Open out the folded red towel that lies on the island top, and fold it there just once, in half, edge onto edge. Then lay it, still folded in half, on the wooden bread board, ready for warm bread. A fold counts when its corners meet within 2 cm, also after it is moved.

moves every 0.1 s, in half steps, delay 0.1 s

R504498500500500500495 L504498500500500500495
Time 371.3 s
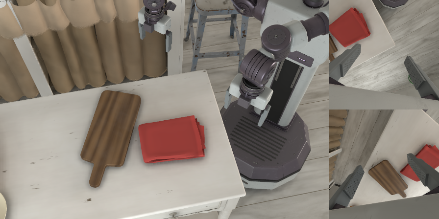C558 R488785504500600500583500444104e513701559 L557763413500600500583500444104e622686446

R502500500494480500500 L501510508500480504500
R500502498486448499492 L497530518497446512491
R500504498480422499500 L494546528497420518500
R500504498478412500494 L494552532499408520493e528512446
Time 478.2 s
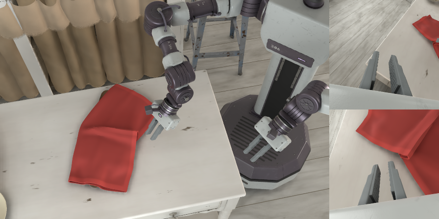C558 R482830430452579463440501580020e492754505 L563803394436564457444500583024e654734391

R523514624513508485500e488458563
R511520625513508485500e485480577
R502524620513508485500e484500585
R496524610511508485500e486512589
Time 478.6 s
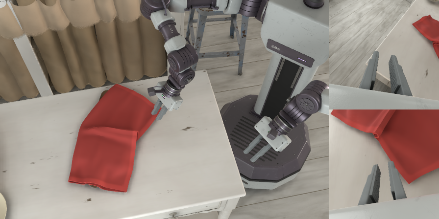C558 R486833453458586471444500583020e490746518 L563804394436564457444500583024e654734391

R496518588509506487500
R497514566507504490500
R499506536
R501502514
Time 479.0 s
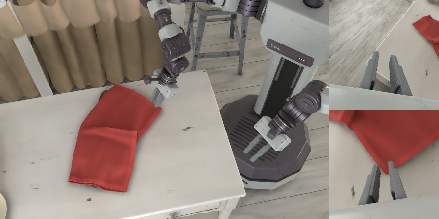C558 R485836468464590477447501585020e488748533 L562803394436564457444500583024e654734391

hold
hold
hold
R494516498
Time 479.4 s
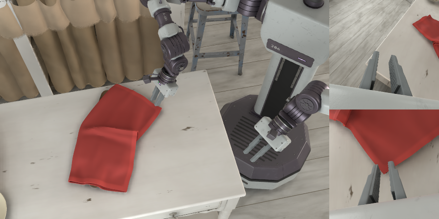C558 R485837469464591477447500585020e488748535 L563804394436564457444500583024e654734391

R488536493
R488548493
R494548496
R500542500
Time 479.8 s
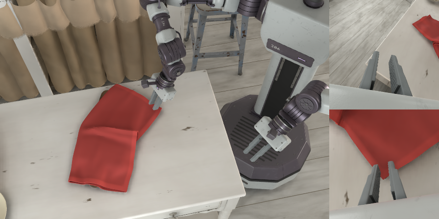C558 R483844468464591478447500585020e487751534 L562804394436564457444500583024e654734391

R502536504
R499520520
R491508537
R484500553
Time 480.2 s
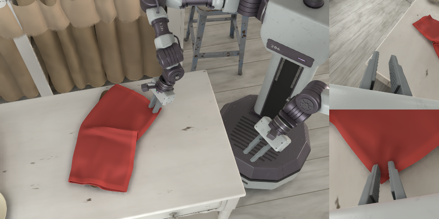C558 R482850470464591477447500585019e487756534 L563804394436564457444500583024e654734391

R482498559
R478498563
R476498560
R472500558
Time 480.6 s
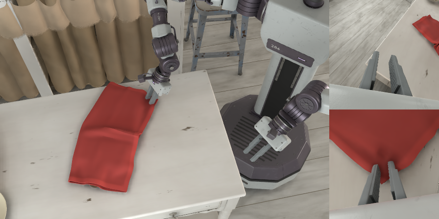C558 R478850481464591477447500585019e488757547 L563803394436564457444500583024e654734391

R470500554
R469500548
R475494538
R484476523
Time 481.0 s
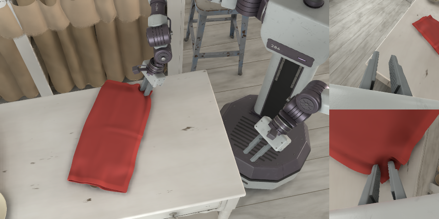C558 R473850491464591477447501585019e491759561 L563803394436564457444500583024e654734391

R495454510
R508428495502498500500
R521412485504498498500e495466482 Le500500500
R542412471506496494500
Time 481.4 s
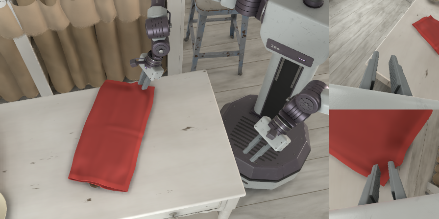C558 R472840492465591477446500584020e493758566 L562804394436564457444500583024e654734390

R561420458509492491500
R574432449509490489500e486434417
R580436446511490489500e492410409
R580438448511490489500e502400410
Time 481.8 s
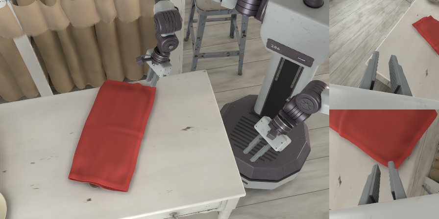C558 R483826484471594480442500581020e490749556 L562803394436564457444500583024e654734391

R582438448511490489500e510408413
R578442451509490489500e515422423
R571446455509490489500e521426431
R557456464507492490500e522440445
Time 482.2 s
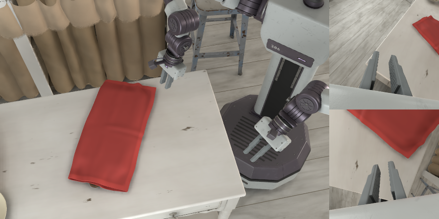C558 R497815474479597484437499577020e492731540 L563803394436564457444500583024e654734391

R544466471505494492500e517458459
R525482486
R510492495
hold
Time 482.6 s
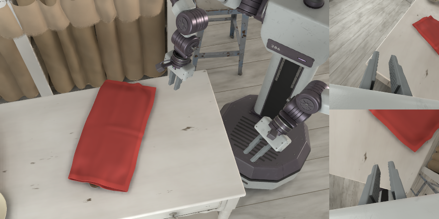C558 R504809469484598486434499575020e495722532 L563803394436564457444500583024e654734391

hold
hold
R504498500 L493510518504518498500
L483522537508538499500
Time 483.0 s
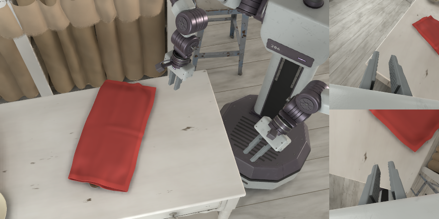C558 R504809469484598486434500575020e495722532 L562804394436564458445500583024e654734391

L479530547510550501500
L481528547510554505500
L479528549507554511500
L477526548507554515500
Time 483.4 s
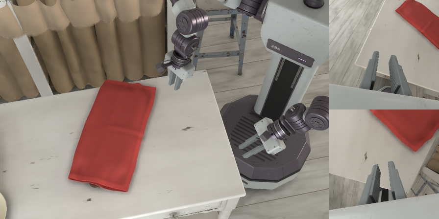C558 R504809469484598486434500575020e495722532 L558809402427566484474494596024e664746388

L477526548505554518500
L477524546504552522500
L479526547502548528500
L479526547502546532500
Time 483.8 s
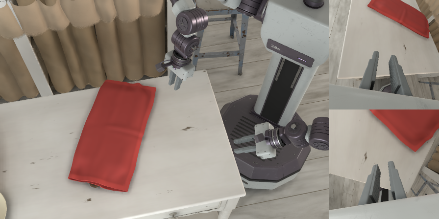C558 R504809469484598486434500575020e495722532 L553815411419557513509490599024e671760387

L481526547500544534500e498564506
L481524547499542536500
L481524545499536536500
L483520539502530534500
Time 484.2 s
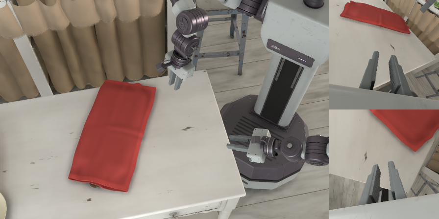C558 R504809469484598486434500575020e495722532 L549820420415538537538495592024e671772388

L490512523500518522500
hold
L502498502
hold
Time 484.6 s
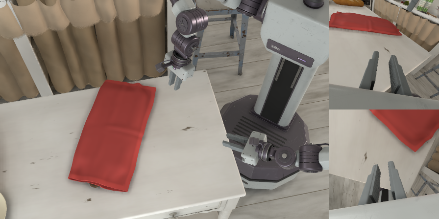C558 R504809469484598486434500575020e495722532 L547823424416527546548500588024e669781389

hold
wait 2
L500498500
hold
L500498502
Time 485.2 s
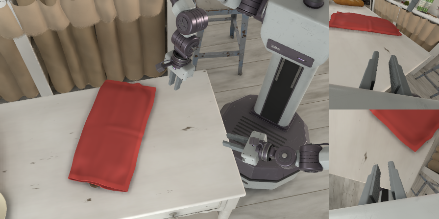C558 R504809469484598486434500575020e495722532 L547822424416527546548500588024e669781389

hold
hold
hold
hold
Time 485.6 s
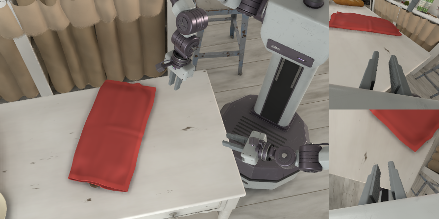C558 R504809469484598486434500575020e495722532 L547822424416528546548500588024e668781389

hold
hold
hold
hold
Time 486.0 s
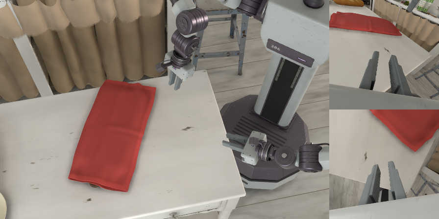C558 R504809469484598486434500575020e495722532 L547822424416528546548500588024e668781389

done
